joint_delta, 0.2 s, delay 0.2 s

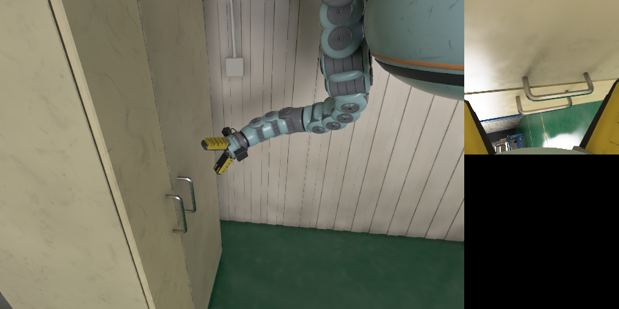R joints -25 -5 19 23 -68 17 -16, 494 198 825, 20 92 -35, 19 -38 -90, 87. Torso joints 633. Camera -102 519 1195, 73 -50 -47, -58 -81 -4

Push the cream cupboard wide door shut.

done
